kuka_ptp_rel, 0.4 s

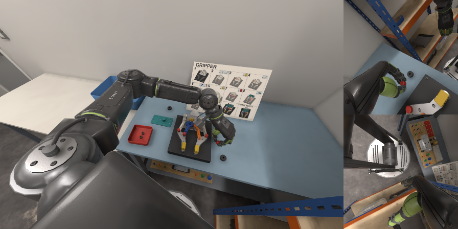R joints -63 8 -1 140 1 -80 -43, 1 -252 755, -43 -49 -76, 48 59 -65, 96, tips 15 -12 123, 21 106 124, 4 106 125, -13 107 122, -28 104 102. L joints 80 33 -92 103 96 -51 -27, 412 1 946, 1 0 -100, 3 100 0, 7, tips 14 -36 125, 25 -56 126, 6 -58 125, -10 -43 56, -22 -42 51. Torso joints 458. Base. Head 33 49. Camera 86 43 1424, 55 36 -76, 55 -84 0

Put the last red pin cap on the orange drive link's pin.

R: PTP_REL {A1 0.04, A2 0.01, A3 0.01, A4 -0.05, A5 0.02, A6 0.01, A7 0.00}
L: PTP_REL {A1 -2.69, A2 8.75, A3 3.29, A4 0.20, A5 7.92, A6 -6.39, A7 -17.84}
L: GRIP(0.0)
